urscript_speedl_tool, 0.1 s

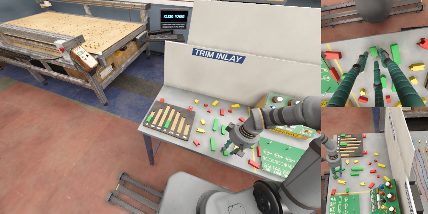R 367 657 247, -1 100 -1, -98 -1 -22, 40. Base. Camera 680, 0 77 64, 100 0 0

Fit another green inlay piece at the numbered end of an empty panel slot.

speedl(in_tool([0.001, -0.001, 0.022, 0.00, 0.00, 0.00]), a=5)
rq_move(175)
set_base([0.000, 0.000, 0.00])
